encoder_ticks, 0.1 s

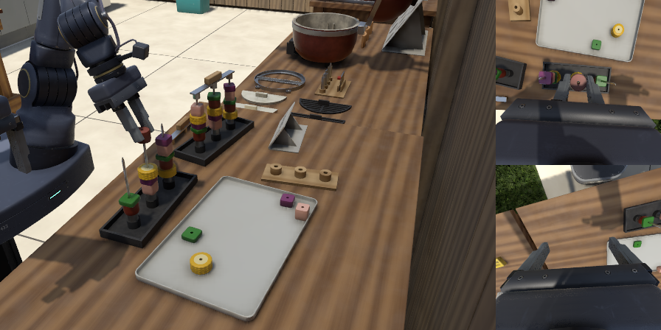R joints -10 12 7 90 -21 85 20, 421 -201 252, 0 0 -100, 0 100 0, 110. L joints -16 11 17 113 -45 55 -118, 432 115 191, 41 6 -91, 14 -99 0, 28. Torso joints 458. Base. Camera 1011 -494 627, -41 74 -54, 88 48 0
1937,2180,2126,3070,1813,3014,2270,110,1871,2177,2242,3332,1535,2675,707,28,458,0,0,2048

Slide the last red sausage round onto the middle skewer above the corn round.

1937,2181,2126,3070,1813,3014,2270,110,1875,2215,2220,3385,1472,2602,775,26,458,0,0,2048
